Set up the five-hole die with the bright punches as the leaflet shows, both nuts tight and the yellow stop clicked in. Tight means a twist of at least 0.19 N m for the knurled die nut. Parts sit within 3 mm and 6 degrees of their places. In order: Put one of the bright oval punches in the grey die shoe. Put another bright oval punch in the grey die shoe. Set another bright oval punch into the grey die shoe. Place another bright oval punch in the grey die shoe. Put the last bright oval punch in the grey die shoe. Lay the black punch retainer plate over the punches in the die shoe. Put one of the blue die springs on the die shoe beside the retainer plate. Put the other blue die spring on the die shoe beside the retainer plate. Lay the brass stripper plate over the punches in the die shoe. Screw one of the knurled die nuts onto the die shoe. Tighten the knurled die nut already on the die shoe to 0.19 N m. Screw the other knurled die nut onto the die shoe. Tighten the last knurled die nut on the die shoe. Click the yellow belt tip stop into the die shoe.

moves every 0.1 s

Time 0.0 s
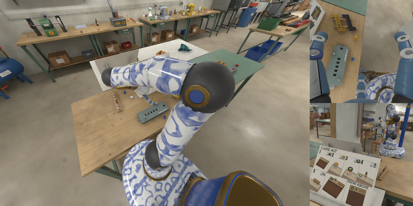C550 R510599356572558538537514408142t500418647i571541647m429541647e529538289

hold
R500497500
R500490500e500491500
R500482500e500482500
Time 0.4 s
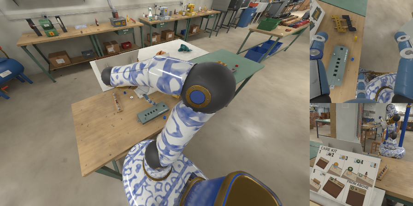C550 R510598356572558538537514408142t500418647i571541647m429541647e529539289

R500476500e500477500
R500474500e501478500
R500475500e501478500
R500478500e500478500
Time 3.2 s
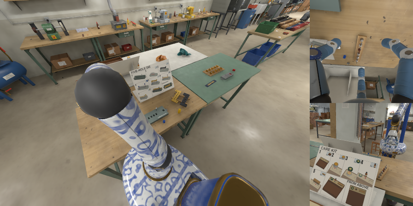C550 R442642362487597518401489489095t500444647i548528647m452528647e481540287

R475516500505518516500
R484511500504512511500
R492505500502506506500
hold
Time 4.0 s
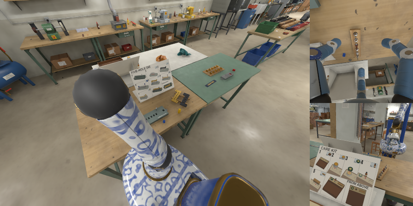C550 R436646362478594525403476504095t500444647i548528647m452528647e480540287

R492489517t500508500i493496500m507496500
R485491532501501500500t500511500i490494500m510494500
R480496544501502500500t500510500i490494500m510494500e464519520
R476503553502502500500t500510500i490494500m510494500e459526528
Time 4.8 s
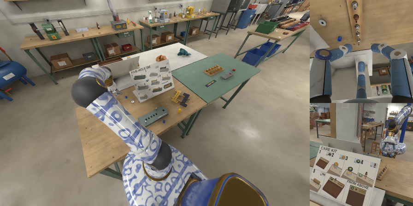C550 R419649400480594528403477508044t500471647i526515647m474515647e456559308

R477527552498502499500t500506500i492495500e479552548
R480533545494502497500t500509497i490494496m510494496
R484536534492501495500t500503499i498498499m502499499
R491532519494501496500t500504498i495497498m505497498
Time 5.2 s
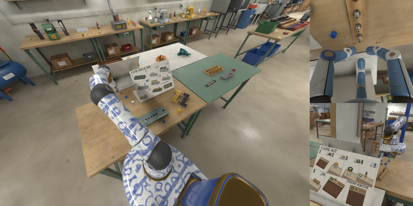C550 R412662416487597519402485512025t500479646i518510645m482510645e450583328

R497525507497500498500t500511495i486492493m514492493
R499513501499500500500t500499501i501501501m499501501
Rt500506498i493496497m507496497
R500500501t500495504i507504505m493504505
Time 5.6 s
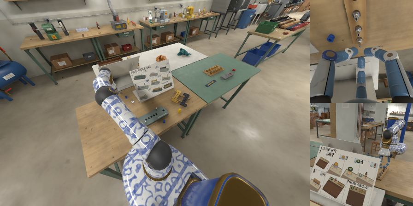C550 R411667417488598517402486512012t500484644i512507643m488507643e450590333

Rt500502500i497498500m503498500
Rt500495502i506503503m494503503
Rt500497501
R500505502
R499514505
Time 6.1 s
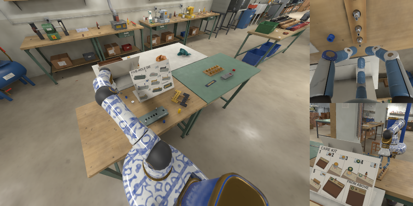C550 R411668417488598517402486512022t500480646i517509646m483509646e450590333

R499522508
R498526509
R498525507
R499522505
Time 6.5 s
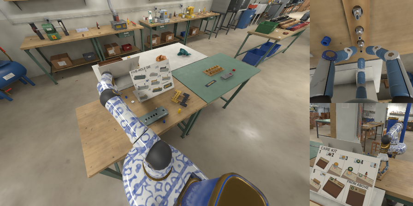C550 R410678420488598517402486512024t500480647i517510646m483510646e451599338

R499519503
R499517502
R499514501
hold
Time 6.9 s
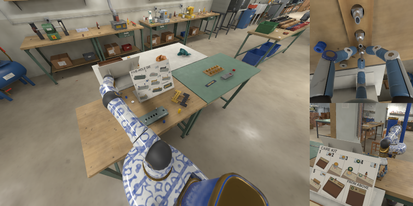C550 R410685421488598517402486512024t500480647i517510646m483510646e451604339

hold
hold
hold
Rt500503500i498499500m502499500
Rt500505500i496498500m504498500
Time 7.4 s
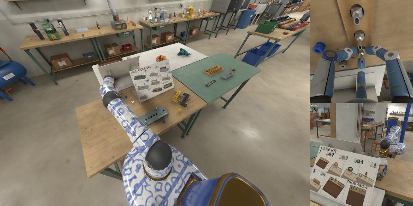C550 R410685421488598517402486512022t500481647i517509646m483509646e451604339

Rt500505500
Rt500505500i496498500m504498500
Rt500505500i496498500m504498500
Rt500505500i496498500m504498500
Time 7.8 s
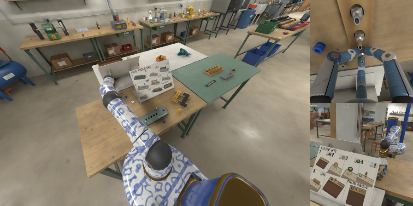C550 R410685421488598517402486512011t500488647i512507647m488507647e451604339

Rt500505500i496498500m504498500
Rt500501499i499499499m501500499
Rt500504498i495496497m505497497
Rt500507496i490494494m509494494
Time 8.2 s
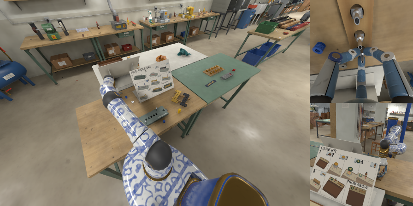C550 R410685421488598517402486512009t500489647i512507647m489506646e451604339

Rt500509495i488493493m511493494
Rm510494494
Rm510495495
hold
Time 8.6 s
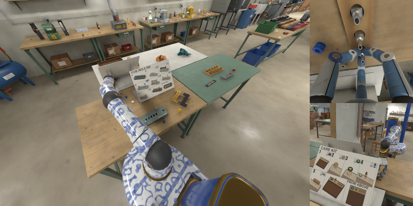C550 R410685421488598517402486512007t500490646i511506646m490506646e451604339

hold
R501489499500501501500
R504476498501503502500e497479491
R514464494504507504500e494457477
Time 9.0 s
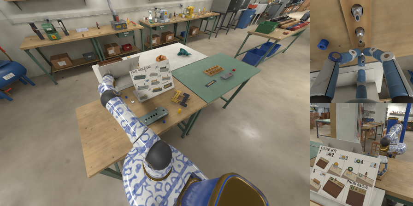C550 R411679421486597519403483515007t500490646i511506646m490506646e450600338

R527460488506512505500
R540461481506517507500
R549467477504520508500
R554473475501522507500
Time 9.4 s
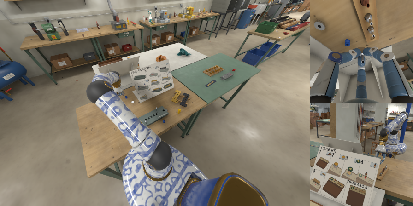C550 R428664414481593530412471536007t500490646i511506646m490506646e452574324

R556478474499523506500e518458472
R557481474497525506500e518466475
R558484474496527506500e518472478
R558487474495528505500
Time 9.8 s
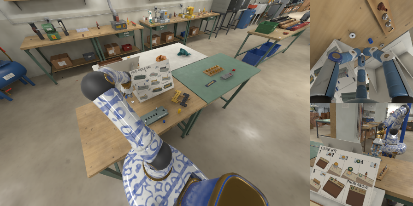C550 R451657403484593534433464566007t500490646i511506646m490506646e461558313

R558489474495528505500
R558491474495527504500
R559493474495527503500e514485485
R559496474494526501500e507491488
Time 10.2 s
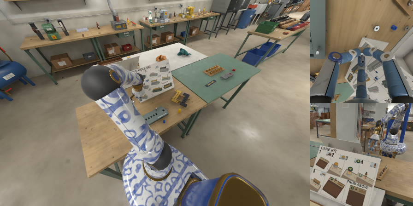C550 R475653392490594533466466587007t500490646i511506646m490506646e469549306

R558498475493525498500e499497492
R558502476490524494500e489506499
R556507476489522491500e482514508
R548515480489518490500e478520516
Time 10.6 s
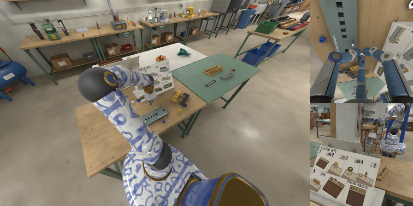C550 R499655382506597521493479598007t500490646i511506646m490506646e467550305

R537523485491514491500
R521526492495508493500
R508523497
R502513499499501499500
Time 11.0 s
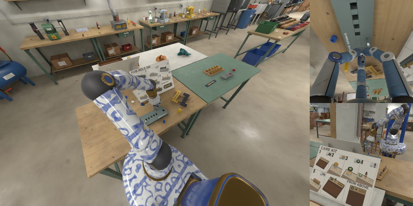C550 R507665378515598514502486599007t500490646i511506646m490506646e462557313

hold
R500500500500500500500
hold
hold
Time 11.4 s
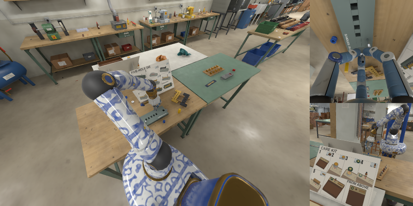C550 R507666378515598514502486599007t500490646i511506646m490506646e462557314

R501507499500500501500
R502515498500500503500
R502519498500500504500
R502520497500500504500
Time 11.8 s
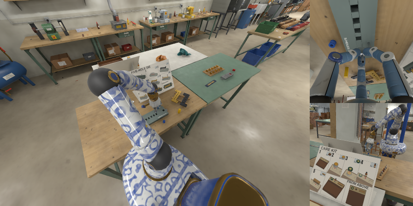C550 R507672378511598514503486599007t500490646i511506646m490506646e464558317

R502520496500500504500
R502519497500500504500
R501516498e505505512
R500512499
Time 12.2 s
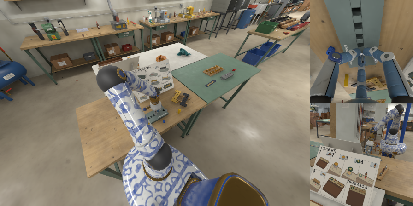C550 R508679377507599513503486599007t500490646i511506646m490506646e468559323

R500511499
R501510500
R501510500
R500509500
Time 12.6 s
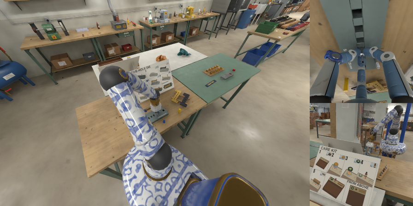C550 R508683377507599514503486599007t500490646i511506646m490506646e469561326

R500507500t501507497i488493493m508495496
hold
hold
hold
Rt500504499i493496497m504497498
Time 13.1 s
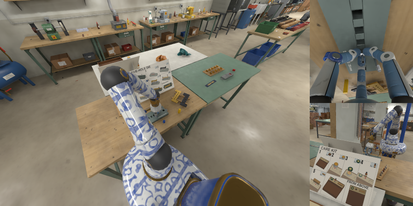C550 R508685376507599513503486599007t500490646i511506646m490506646e469561327

Rt500500499i499500500m501500500
Rt500499500i501500500m499500500
Rt500498500i501501500m499501500
Rt500498500i502501499m498501499
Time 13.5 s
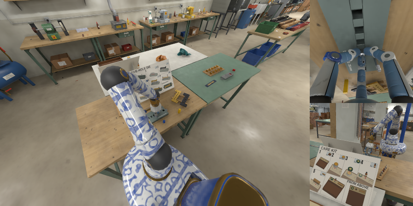C550 R508685377507599513503486599010t500489646i513507647m489507647e469561327

Rt500497500i502501499m498501499
Rt500495500i503502500m497502500
Rt500495500i502501500m498501500
Rt500495500
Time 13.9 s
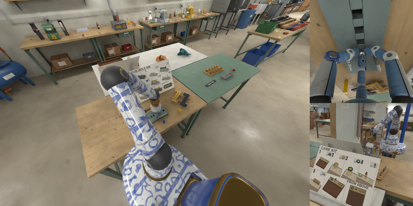C550 R508685377507599513503486599016t500485645i515509647m486508646e469561327

hold
Rt500498501
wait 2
R500489500t500495501i502501500m497501500
R498476500t500494501
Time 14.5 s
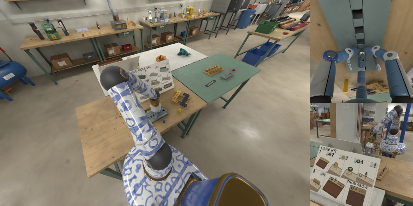C550 R508683376507599513503486599019t500482646i516509646m486509646e469561326

R490467503503501502500t500497501m497501501
R479465508506502505500t500501500
R463468515510504508500e500482470
R449474520512505510500
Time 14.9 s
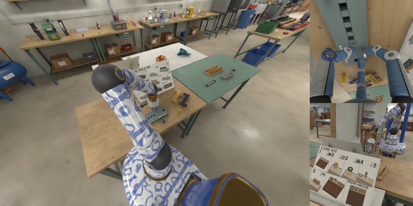C550 R499669380501598521507479597024t500480647i517510646m483510647e469553315

R441482522511506511500
R439487523508507511500
R438491525504508510500
R436493525501508509500e472518497
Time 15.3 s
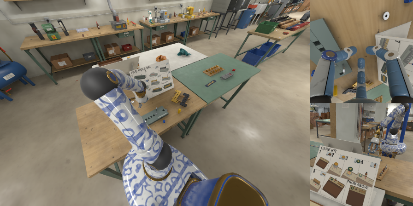C550 R474663390491594532521470593024t500480646i517510646m483510647e465553309

R436496526499509509500e470523500
R436498525499509508500e472526504
R437501525498508507500e473529507
R436502526496508506500e473534512
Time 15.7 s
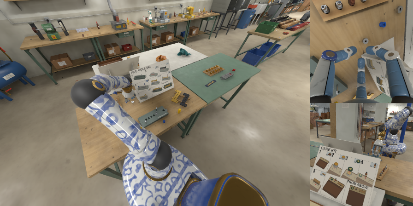C550 R448662400485594531535475590024t500480646i517510646m483510647e452564309

R435506527492508503500e474543520
R437510526489507500500e479551530
R444516523487505497500e488556538
R453521520486504495500
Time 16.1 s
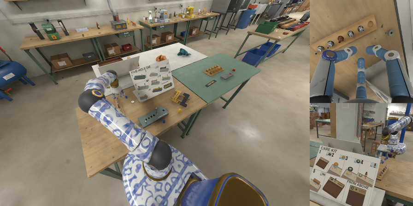C550 R423666409489598519545488589024t500480646i517510646m483510647e443584320

R470524514489503495500
R486525507493502497500
R495518501
R499508500499500501500
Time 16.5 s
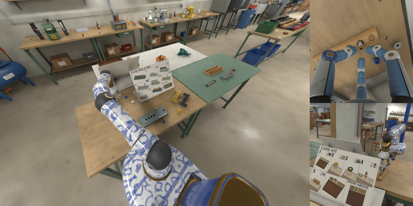C550 R414675412496600507547495588024t500480646i517510646m483510647e445600332

R500502501
hold
hold
R500506499
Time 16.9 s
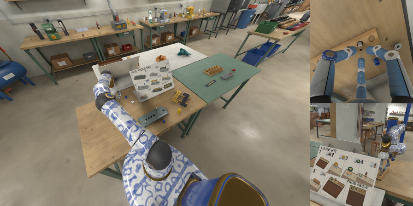C550 R414675413495600507547496588024t500480646i517510646m483510647e446600333

R500513499
R500518500
R500517501
R500516501
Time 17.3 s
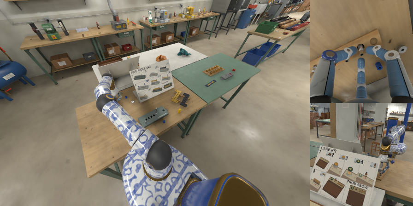C550 R414682413495600507547496588024t500480646i517510646m483510647e445603333

R500513500
R500508500
hold
hold
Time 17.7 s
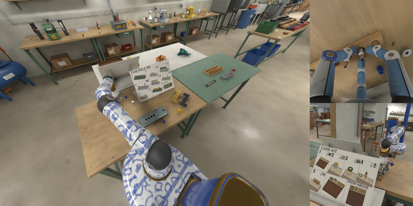C550 R414685413495600507547496588024t500480646i517510646m483510647e445605334

hold
Rt500505500i496498500m505498500
hold
Rt500505500i496498500m505497500
Rt500505500i496498500m505497499
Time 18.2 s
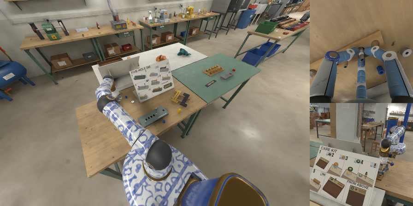C550 R414685413495600507547496588014t500485646i514508646m487507647e445605334

Rt500505500i496498500m505497499
Rt500505500i496498500m505497500
Rt500501500i499499500m501500500
Rt500503498i495497497m505497497
Rt500507496i491495494m509495494
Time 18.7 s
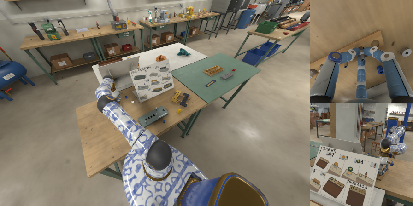C550 R414685413495600507547496588009t500488647i512507647m490506647e445605334

Rt500509495i489494493m511494493
hold
hold
R501489499501499501500t500507496
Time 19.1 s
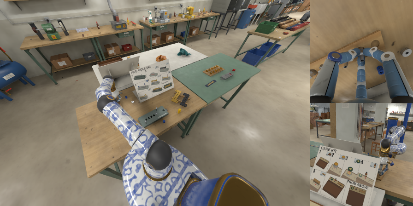C550 R414685413495600507547496588007t500489646i511506646m490505646e445605334

R505477498504497502500
R517469493509491504500e491457470
R530468486513486505500e494443460
R543471479516480503500e504435459
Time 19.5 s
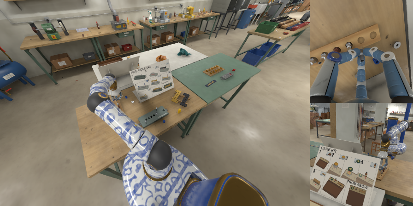C550 R420675410487598517537488592007t500489646i511506646m490505646e443589323

R553476475517476499500e518435465
R559483473514472494500e527443474
R559487472511470489500
R559490473508468486500
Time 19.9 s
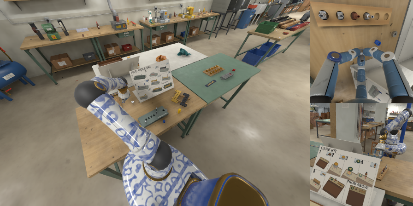C550 R443667400482593532499468595007t500489646i511506646m490505646e453564312

R559492474506467484500
R559494474504467483500
R559496474503467483500e535475495
R559499474500467484500i491494495e532481498
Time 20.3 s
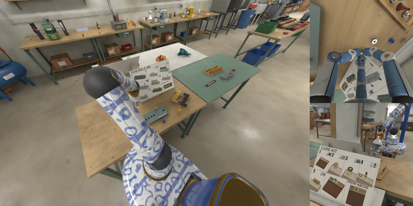C550 R467664389487594532449466579007t500489646i511506646m490505646e470550309

R559502475496468485500e527487502
R559506476488470487500e519496512
R558509477481472490500e511506523
R551517481479476494500e505516535
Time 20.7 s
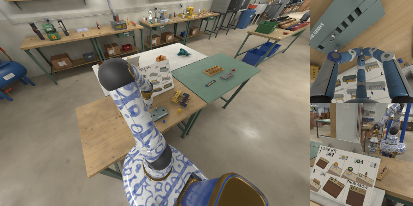C550 R491666378493599515416486552007t500489646i511506646m490505646e479547313

R542525485480481498500
R526528491486489500500
R511524497493496500500
R502515499
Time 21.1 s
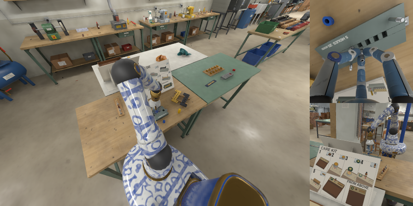C550 R502677373493600494407496537007t500489646i511506646m490505646e480555327

hold
hold
hold
R499505501503500499500
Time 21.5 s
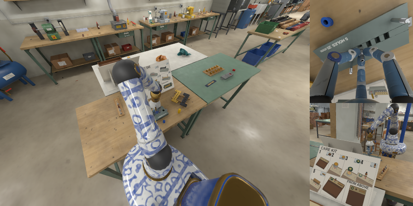C550 R503678373494600494407496537007t500489646i511506646m490505646e480556329

R500510501505500498500
R501511501
R501509500
R500509500501500500500
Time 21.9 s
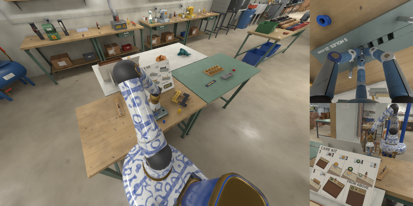C550 R503682374495600498407496537007t500489646i511506646m490505646e480557330

R500508500
hold
R500501500
hold
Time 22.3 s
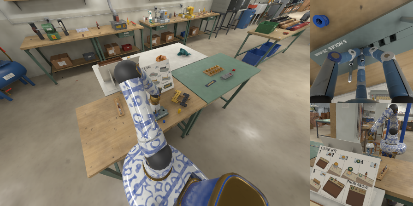C550 R503685374495600499407496537007t500489646i511506646m491505646e481558331

R500500500
Rt500506497i493496496m508496495
Rt500502499i498499499m503499499
Rt500499500i501500500m499500500
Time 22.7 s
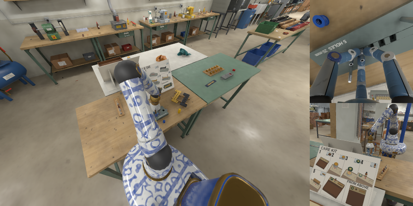C550 R503685374495600499407496537008t500488646i512506646m490506646e481558331

Rt500499500i501501500m499501500
Rt500498500i501501500m498501500
Rt500498500i502501500m498501500
Rt500497500i502501500m497501500
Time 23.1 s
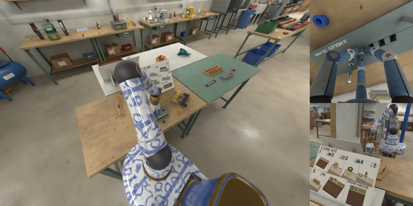C550 R503685374495600499407496537013t500486646i514507646m488507646e481558331

Rm497502500
Rt500498500i501501500m497502500
Rt500498500i501501500
hold
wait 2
